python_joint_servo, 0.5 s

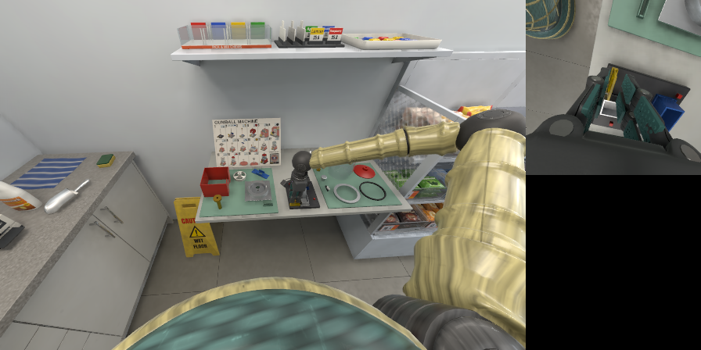R joints 110 57 47 118 87 62 -21, 623 -306 85, 1 1 -100, 98 -19 1, 22. Torso joints 775. Base. Head -14 44. Camera 130 -21 767, 70 -17 -70, -24 -97 0
arm.servo_j([1.916, 1.003, 0.823, 2.067, 1.513, 1.074, -0.369])
arm.gripper.move(0.022)
torso.move(0.775)
base.move(0.000, 0.000, 0.000)
head.move(-0.242, 0.768)

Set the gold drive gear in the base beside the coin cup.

arm.servo_j([1.876, 0.937, 0.937, 2.065, 1.618, 0.954, -0.343])
arm.gripper.move(0.054)
